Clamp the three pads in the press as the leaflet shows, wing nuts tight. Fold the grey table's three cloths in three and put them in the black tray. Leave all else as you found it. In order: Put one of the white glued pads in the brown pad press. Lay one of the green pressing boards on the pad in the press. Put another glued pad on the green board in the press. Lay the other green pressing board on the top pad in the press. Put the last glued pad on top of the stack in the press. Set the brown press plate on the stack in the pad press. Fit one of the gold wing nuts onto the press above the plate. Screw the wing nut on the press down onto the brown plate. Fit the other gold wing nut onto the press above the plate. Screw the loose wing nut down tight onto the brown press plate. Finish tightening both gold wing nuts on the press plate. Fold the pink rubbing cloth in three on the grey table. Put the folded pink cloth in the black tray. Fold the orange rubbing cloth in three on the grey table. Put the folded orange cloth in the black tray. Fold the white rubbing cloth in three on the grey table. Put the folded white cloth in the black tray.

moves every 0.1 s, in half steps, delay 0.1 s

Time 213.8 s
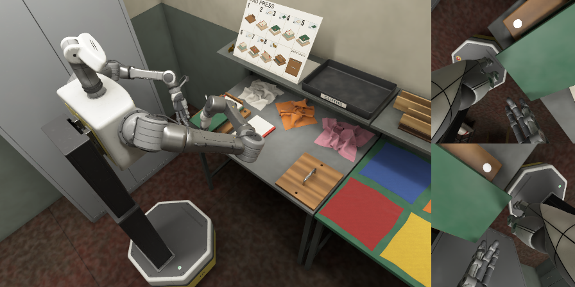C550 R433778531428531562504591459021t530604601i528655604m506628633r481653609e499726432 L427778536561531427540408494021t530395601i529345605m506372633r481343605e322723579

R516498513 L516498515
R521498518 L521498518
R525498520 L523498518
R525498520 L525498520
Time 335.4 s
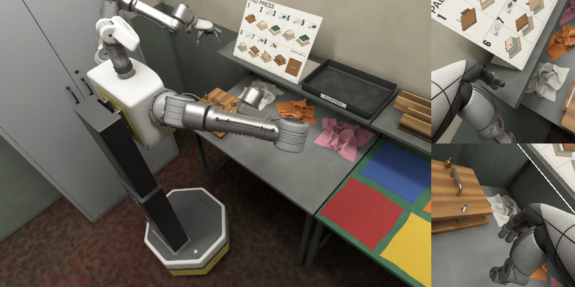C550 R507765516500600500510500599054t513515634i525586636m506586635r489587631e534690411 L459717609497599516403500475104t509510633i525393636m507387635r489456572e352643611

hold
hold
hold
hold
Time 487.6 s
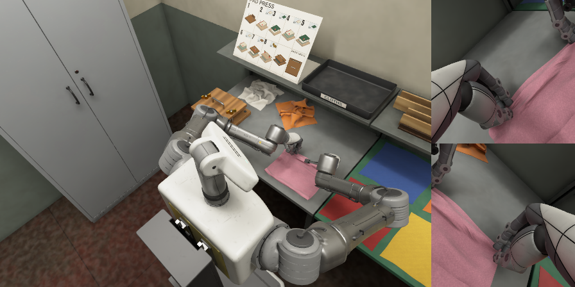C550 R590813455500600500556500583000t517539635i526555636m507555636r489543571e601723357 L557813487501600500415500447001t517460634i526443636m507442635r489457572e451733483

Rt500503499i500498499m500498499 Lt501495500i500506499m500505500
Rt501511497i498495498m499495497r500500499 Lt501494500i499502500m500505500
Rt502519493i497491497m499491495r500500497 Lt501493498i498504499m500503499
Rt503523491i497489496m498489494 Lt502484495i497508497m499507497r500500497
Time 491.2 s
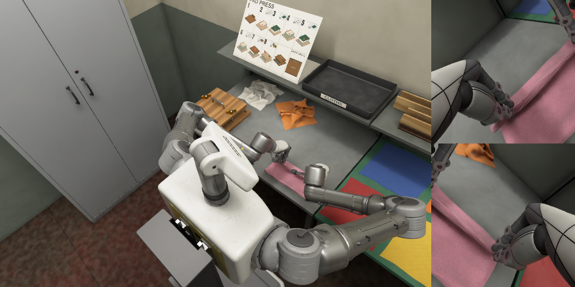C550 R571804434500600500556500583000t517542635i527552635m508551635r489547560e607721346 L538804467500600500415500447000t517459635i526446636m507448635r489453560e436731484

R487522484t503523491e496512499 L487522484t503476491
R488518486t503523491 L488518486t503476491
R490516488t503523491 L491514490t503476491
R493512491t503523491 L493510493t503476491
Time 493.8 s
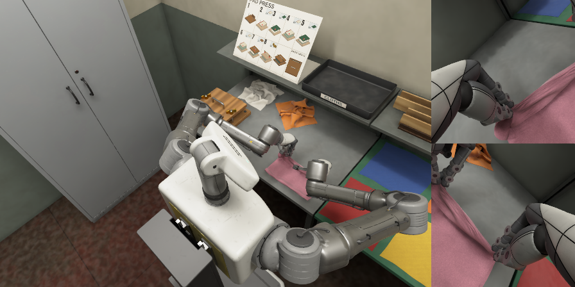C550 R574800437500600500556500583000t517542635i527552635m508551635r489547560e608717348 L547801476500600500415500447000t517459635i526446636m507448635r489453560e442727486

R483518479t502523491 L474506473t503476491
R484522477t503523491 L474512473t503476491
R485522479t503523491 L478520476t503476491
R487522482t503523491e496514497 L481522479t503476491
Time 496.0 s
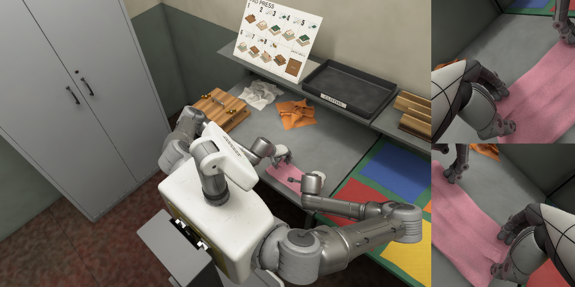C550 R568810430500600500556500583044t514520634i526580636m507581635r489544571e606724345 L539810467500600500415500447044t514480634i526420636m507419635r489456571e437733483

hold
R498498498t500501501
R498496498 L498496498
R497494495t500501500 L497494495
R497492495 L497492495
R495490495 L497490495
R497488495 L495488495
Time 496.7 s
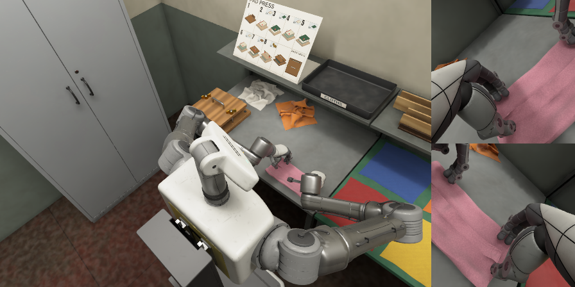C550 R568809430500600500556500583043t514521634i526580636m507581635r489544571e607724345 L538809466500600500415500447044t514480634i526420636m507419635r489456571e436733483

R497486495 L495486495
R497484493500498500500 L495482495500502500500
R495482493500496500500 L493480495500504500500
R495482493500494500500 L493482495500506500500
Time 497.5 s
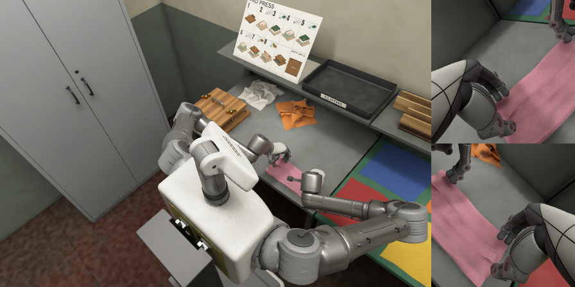C550 R566803428500600500552500585043t514521634i526580636m507581635r489544571e608720344 L536803465500600500413500451044t514480634i526420636m507419635r489456571e433729485

hold
hold
L494508499494494511500
L490518500486490522500
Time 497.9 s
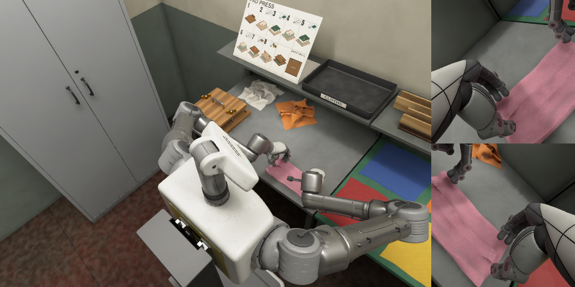C550 R566802428500600500551500586043t514521634i526580636m507581635r489544571e609720344 L536803465500600499413499451044t514480634i526420636m507419635r489456571e434728485

L494522499483492528500
L498524500485496526500e545478510
L500518498491500517500
L498512498
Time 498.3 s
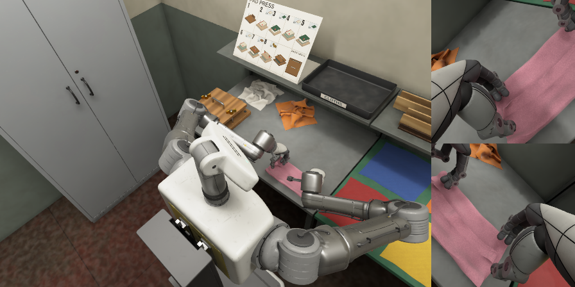C550 R566802428500600500551500586043t514521634i526580636m507581635r489544571e609720344 L534808465482598488417479448044t514480634i526420636m507419635r489456571e442725487

L495506495
L493504493
L493500493
L493498491
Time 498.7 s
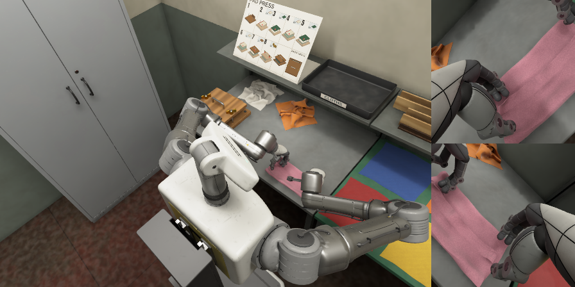C550 R566802428500600500551500586043t514521634i526580636m507581635r489544571e609720344 L533810464481597487417477448044t514480634i526420636m507419635r489456571e441726486

L493494491
L491490490
L489488490
L489488490
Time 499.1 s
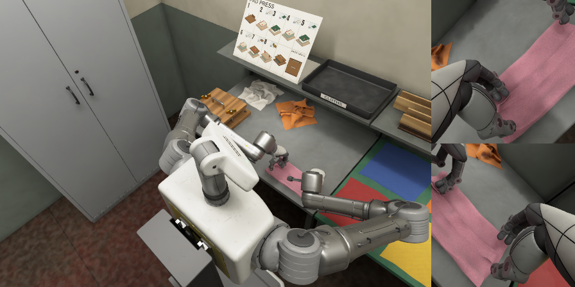C550 R566802428500600500551500586043t514521634i526580636m507581635r489544571e609720344 L532808463481597488417477448044t514480634i526420636m507419635r489456571e440725486

L488492488
L488496488
L486500486
L487502484
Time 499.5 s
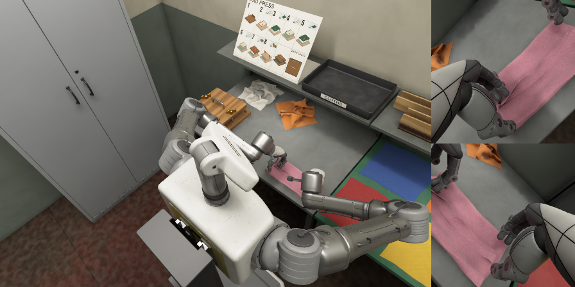C550 R566802428500600500551500586043t514521634i526580636m507581635r489544571e609720344 L529807461481597488417477448044t514480634i526420636m507419635r489456571e438726486

L485504483
L485504483
L483502483
L484502485
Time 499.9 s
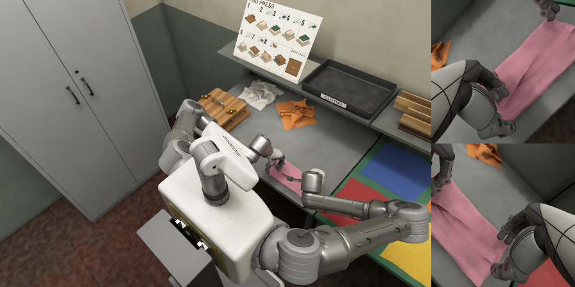C550 R566802428500600500551500586043t514521634i526580636m507581635r489544571e609720344 L527808458481597488417477448044t514480634i526420636m507419635r489456571e437727486

L489500490
hold
hold
hold
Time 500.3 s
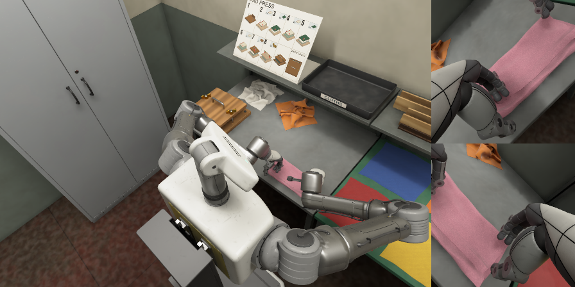C550 R566802428500600500551500586043t514521634i526580636m507581635r489544571e609720344 L525809456481597488417477448044t514480634i526420636m507419635r489456571e435728486

hold
L513498504
L527496511e528494503
L532498516e530492503
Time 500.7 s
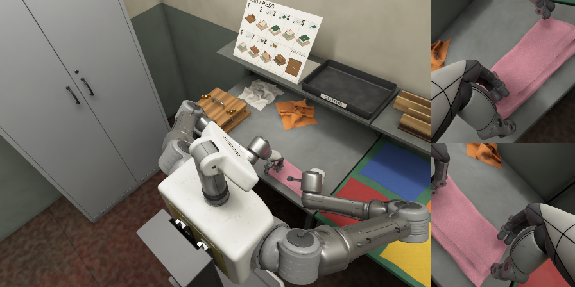C550 R566802428500600500551500586043t514521634i526580636m507581635r489544571e609720344 L527809457481597488417477448044t514480634i526420636m507419635r489456571e438727486

L527500519e524494502
L519502521e516496503
L507500519
L494500513
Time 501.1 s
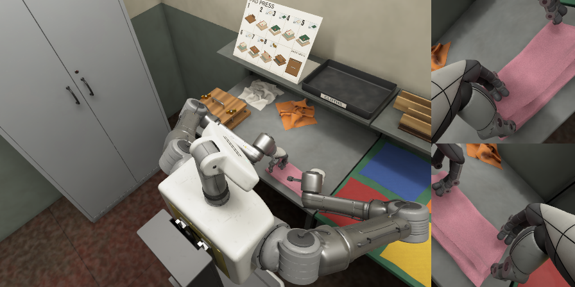C550 R566802428500600500551500586043t514521634i526580636m507581635r489544571e609720344 L531809462481597487417477448044t514480634i526420636m507419635r489456571e441726486

L483498507
L473498504
L469498503
L469500503
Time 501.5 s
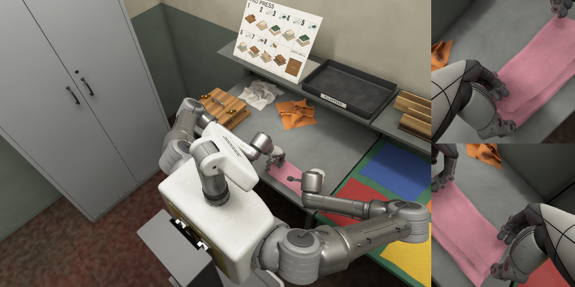C550 R566802428500600500551500586043t514521634i526580636m507581635r489544571e609720344 L528809463481597488417477448044t514480634i526420636m507419635r489456571e437725487

L471500501
R497500495500502500500 L473500504
R493502495502502498500 L475500504
R489502494504504499500e495508503 L475500504
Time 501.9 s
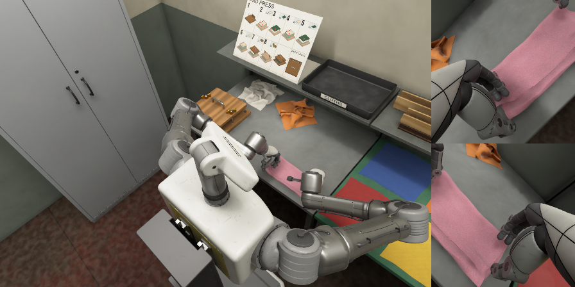C550 R566803428500600500552500586043t514521634i526580636m507581635r489544571e609720344 L522809464481597488417477448044t514480634i526420636m507419635r489456571e432724487

R489502492 L478498500
R489502492502504498500 L486490500
R489504492503504496500 L496480497
R489504492 L512472490
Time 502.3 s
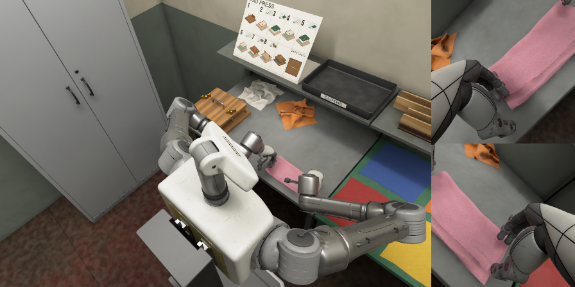C550 R564803427502600503554497584043t514521634i526580636m507581635r489544571e607723344 L518808465481597488417477448044t514480634i526420636m507419635r489456571e427722487

R491504492504504499500 L521470481502500498500
R493502493504504499500 L524480480508498491500
R493502493 L519494481513498482500
R491502492502502498500 L513502482514498478500e488536486
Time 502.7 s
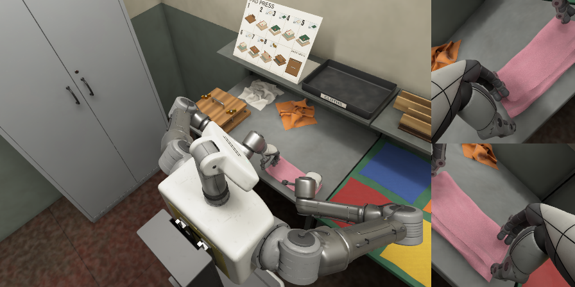C550 R562804426503600505556494583043t514521634i526580636m507581635r489544571e606726344 L523804462487599492417485447044t514480634i526420636m507419635r489456571e429725486

R489502494502504498500 L511504484514498478500
R491502494 L513504486514496480500
R493502495502502498500 L510504488511496482500
R495502495502502498500 L510502489509498485500
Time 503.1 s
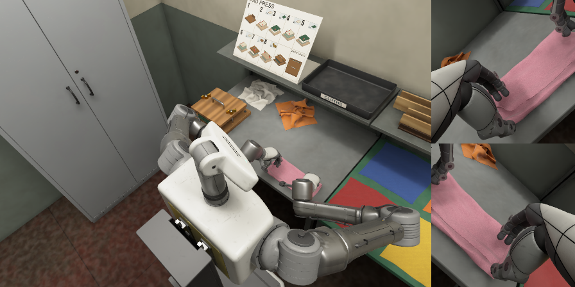C550 R560805425504600506557493582043t514521634i526580636m507581635r489544571e605728344 L526805460502600501417502444044t514480634i526420636m507419635r489456571e426733483

R495502495502502498500 L508502491508500487500
L503502492
hold
hold
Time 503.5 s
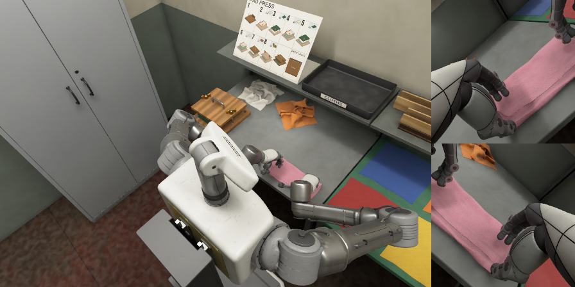C550 R560805425505600507558491581043t514521634i526580636m507581635r489544571e605729344 L527805459507600505417509444044t514480634i526420636m507419635r489456571e425736481

hold
R498508498502500498500 L500508498502500498500
R499518496 L498518498503500496500
R499522496502500498500e494512501 L498522498
R500520498 L498522498
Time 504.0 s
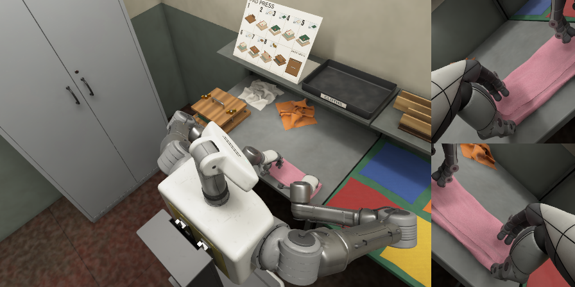C550 R560807425506600508558490581043t514521634i526580636m507581635r489544571e604731343 L527807459508600506418510444044t514480634i526420636m507419635r489456571e425738480

R500520498 L500520498
R498516498 L500516498
R498512498 L500510498
R500510498 L498508498e506500501
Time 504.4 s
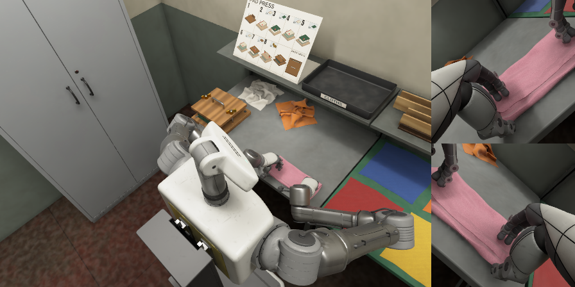C550 R560812425506599508558490581043t514521634i526580636m507581635r489544571e603733343 L527812459509599506418510444044t514480634i526420636m507419635r489456571e425741478

hold
hold
hold
R500502498502500498500t500501500i500498500m500498500 L500504498502500498500t500498500i500503500m500502500
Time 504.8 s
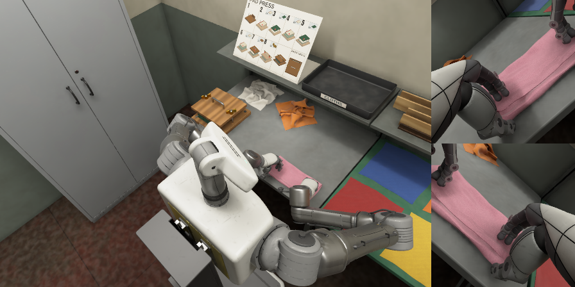C550 R560813425506599508558490581043t514521634i526580636m507581635r489544571e603734343 L527813459509599505418510444043t514479634i526420636m507419635r489456571e425740479

R500502498505500497500t501504500i500495500m500495500 L500504498503500496500t501495500i500506500m500505500
R498502498505500497500i500495500 L498504498503500494500
R500502498505500497500i500495500m500495500 L500504498503498494500i500506500m500505500
R500502500505500497500t501504500i500494500m500495500 L500504500503498494500t501495500i500506500m500505500
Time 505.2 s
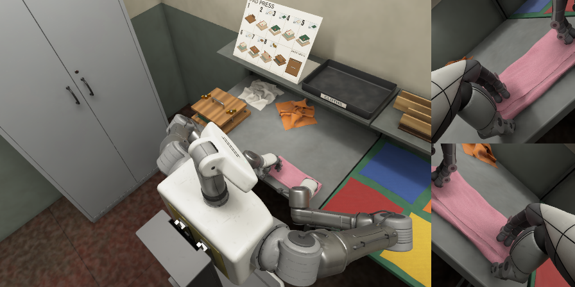C550 R559813425508599510558487581037t514523634i526576636m507576635r489544571e603734343 L527812458510599507418512445037t514478634i526425636m507424635r489456571e424740478

R502504498505500497500i500494500m500495500 L500506500503500494500t501494500i500506500m500505500
R500504498505500497500t501504500i500494500m500495500 L500506500505500495500i500506500m500505500
R500504498505502497500i500494500m500495500 L500506500505500495500t501493500i500506500m500505500
R502504498505502495500t501504500i500494500m500495500 L500506500505500495500t501493500i500506500m500505500
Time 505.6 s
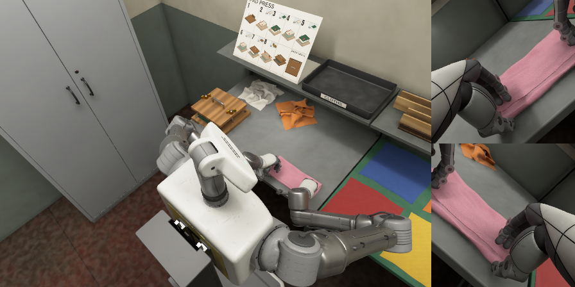C550 R559812424509599513558484580027t514525634i526567636m507569635r489544571e602736342 L527812458513599509418516445026t514475635i526434636m507431635r489456571e423742477

R502504498507500495500t501504500i500494500m500495500 L500508500505500493500t501493500i500506500m500505500
R500506498507500495500t501504500i500494500m500495500e496506499 L500508500505500493500t501493500i500506500m500505500
R500506498507500495500t501505501i500494500m500495500 L500508498505500493500t501493500i500507500m500505500
Ri500494500m500495500 Lt501493500i500507500m500505500
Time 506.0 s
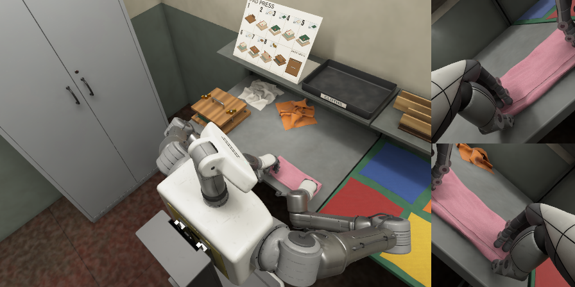C550 R559812424512598517557479579017t515529634i526560636m507563635r489544571e602737342 L527812458517598512419521446012t516468635i526441636m507437635r489456571e421743476

Rt501505501i500493500m500495500 Lt501493500i500507499m500505500
Rt501507500i499493499m500495500 Lt501494500i499506499m500505500
Rt501508500m500494500 Lt501494500m500505500
Rt501508500m500494500 Lt501494500m500505500
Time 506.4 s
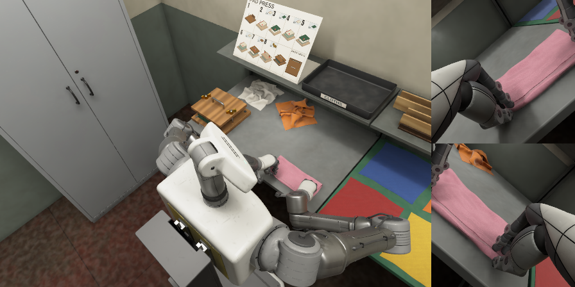C550 R559812425512598518557478579003t516535635i526552635m507556636r489544571e601737342 L527812458518598512419522446000t517461635i526447635m507443636r489456571e421744475

Rt501507500m500494500 Lt501493500m500506500
R502504498t501508499 Lt501492499
Rt502509499 Lt501492499
Rt501506498m499497498 Lt501489497i499504499m499505497
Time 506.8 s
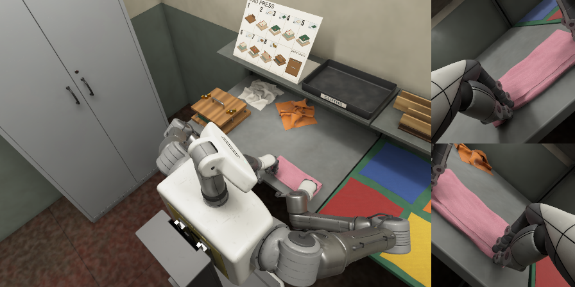C550 R560813425513598518557478579000t517540635i525552635m507553637r489544571e601737342 L527812458518598512419522446000t517459636i526446635m507446637r489456571e421744475

Rt501510497i499497499m499494497r500500499 Lt502484495i498506498m499508496r500500497
Rt502515495i498494498m499492496r500500497 Lt503479493i497509497m499510495
R500502498t501512496i499497499m499495497 L500504500t502482494i498506498m499507496
R498496500498500502500t499498499i502509502m500509500r500500499 L500498498500498502500t500496497i501491502m500493499r500500501
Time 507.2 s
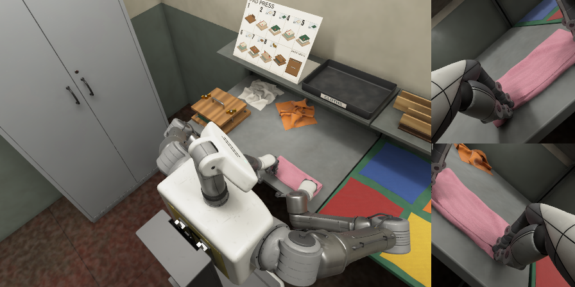C550 R560813425513597518557478579000t517544634i525553635m507549635r489544569e601737342 L527812458518598512419522446000t517459636i526447635m507448636r489456568e421744475

R498490502495500503500t497482500i502521501m502526501r500500502 L502494498497498504500t498513499i500479501m500478500r500500503
R500488502493500503500t496476500i501526501m501529501 L504492499495500505500t497520499i500473500m500474501
R502490502493500505500i500521499m500520500 L504490501495500507500t496523500i499480499m500482500
R504492503493500505500i499512499m499510500 L506492503497500508500t498513499i499488498m500489499
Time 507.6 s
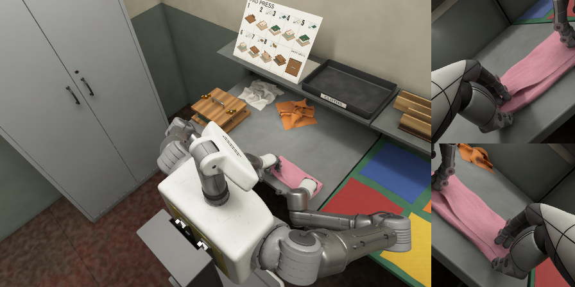C550 R560811425510598514557483580038t514523634i527577637m508578635r489544571e602735343 L528811459515598509419517445036t514475635i526422636m507423636r489456571e423742477

R506494503493500505500i499505499 L506494503497500508500t499505499m500495499
R506496503493500505500 L506496503495500507500
R506498503493500507500 L506498503494500509500
R504498503493500507500 L506498503494500509500
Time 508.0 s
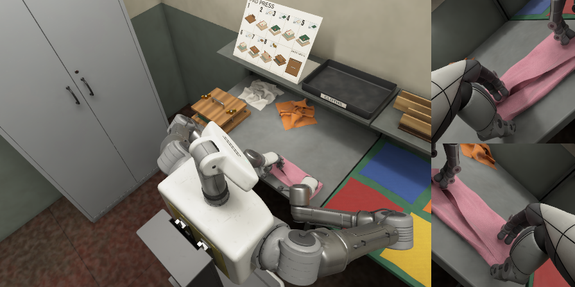C550 R561811426506599509558489581046t514520634i526582636m507582635r489544571e603733344 L529811460509599506418511444046t514480634i525418635m507418635r489456571e426740479

R504498503493500505500 L504496503495500507500
R504498503493500505500 L502498502495500507500
R502498502493500505500 L504498501497500506500
R502500500495500503500e502488511 L504500501497500506500
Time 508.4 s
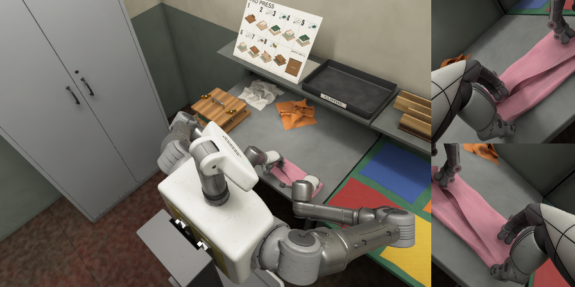C550 R561811427502600503558496581046t514520634i526582636m507582635r489544571e604731345 L530811460504600502417505444046t514480634i525418635m507418635r489456571e428738480

R502502500498500502500 Le513492506
L500502500
R500502498 L500502498
R498504498 L500504498
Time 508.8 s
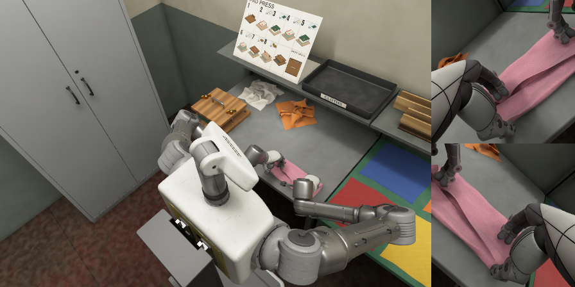C550 R562811427502600502558497581046t514520634i526582636m507582635r489544571e604730346 L530812461502600501417503444046t514480634i525418635m507418635r489456571e430737481

hold
hold
hold
L497498495
L495496493
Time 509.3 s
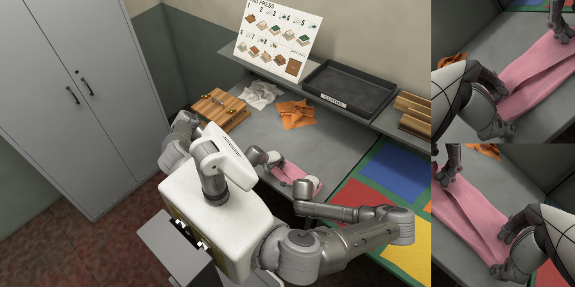C550 R561812427502600502558497581046t514520634i526582636m507582635r489544571e604730346 L530812460503600501417503444046t514480634i525418635m507418635r489456571e429737481

L491496490
L489496490
L488498488
L486498487
